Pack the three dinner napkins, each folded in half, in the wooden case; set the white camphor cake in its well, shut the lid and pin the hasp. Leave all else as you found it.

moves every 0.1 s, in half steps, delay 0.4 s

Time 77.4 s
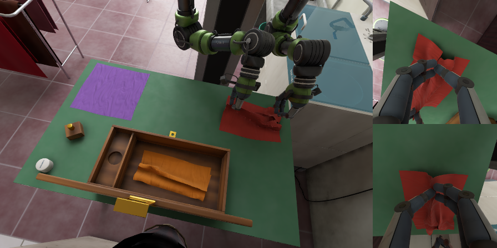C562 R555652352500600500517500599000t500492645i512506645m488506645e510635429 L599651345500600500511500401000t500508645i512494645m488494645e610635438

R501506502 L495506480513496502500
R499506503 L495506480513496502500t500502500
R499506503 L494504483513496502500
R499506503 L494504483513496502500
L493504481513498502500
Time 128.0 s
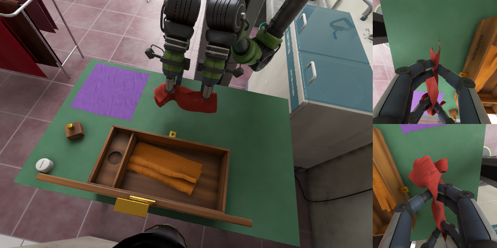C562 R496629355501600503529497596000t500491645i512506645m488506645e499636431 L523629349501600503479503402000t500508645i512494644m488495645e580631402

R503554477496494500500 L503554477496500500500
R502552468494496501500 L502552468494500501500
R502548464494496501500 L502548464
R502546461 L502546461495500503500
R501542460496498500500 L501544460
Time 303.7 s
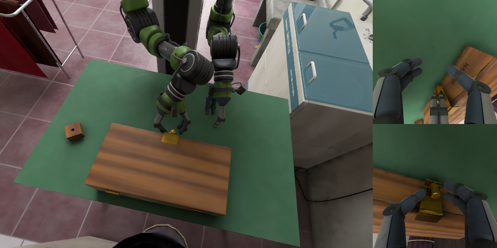C562 R496649322504596472597502523036t500473645i512526646m488526647e466617413 L532648335494595470515471406049t500534645i512467647m488467647e544637446

R450464569496474516500 L515450533503500498500
R433472583498468520500 L515450533506500499500
R416478591499464522500 L514454531
R411480589500464523500 L511462526
R414484583501468522500 L506474518502498499500
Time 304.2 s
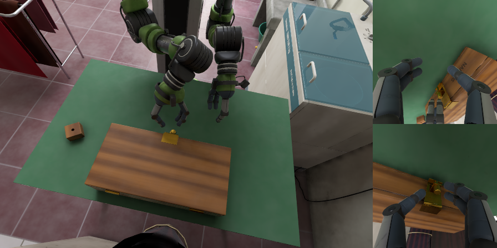C562 R493642328503595470595506529036t500473645i512526646m488526647e465619416 L534642338494596472515473405049t500534645i512467647m488467647e544637446

R428486570502474520500
R451490547503484512500 L500494504502500499500
hold
L501500502
hold
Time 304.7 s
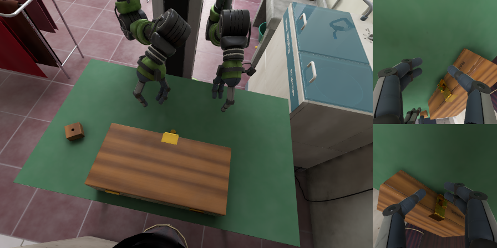C562 R476638345496595470583520552036t500473645i512526646m488526647e454630433 L537634344494596474516475404049t500534645i512467647m488467647e543637444

hold
hold
hold
hold
hold
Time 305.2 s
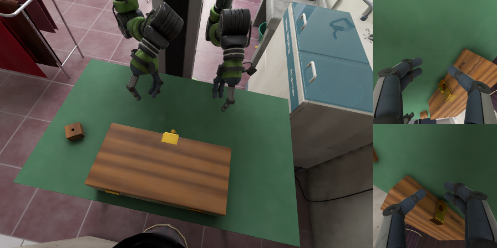C562 R472637349494595470580523556036t500473645i512526646m488526647e450633439 L537634344494597475515476404049t500534645i512467647m488467647e543637443

hold
hold
hold
hold
hold
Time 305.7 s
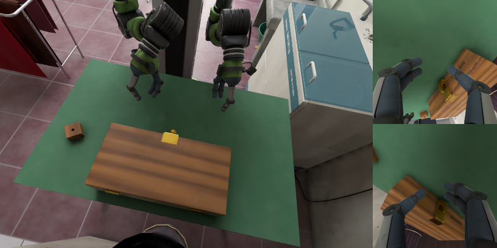C562 R472637349494595470580523556036t500473645i512526646m488526647e450632438 L537634344494597475515476404049t500534645i512467647m488467647e543637443

hold
hold
hold
hold
hold
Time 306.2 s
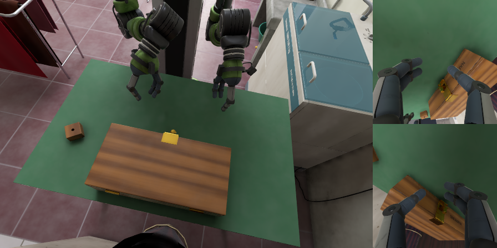C562 R472637349494595470580523556036t500473645i512526646m488526647e450632438 L537634344494597475515476404049t500534645i512467647m488467647e543637443

done
